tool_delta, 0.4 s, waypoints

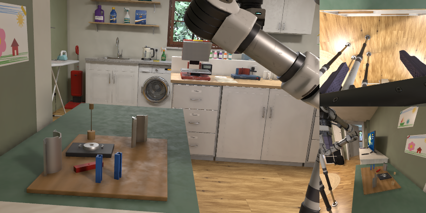R 265 11 940, 0 100 0, -18 0 98, 110. Base. Camera 372, 1 21 98, 100 -5 0

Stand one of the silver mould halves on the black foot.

R502502501500500500500 B548447501
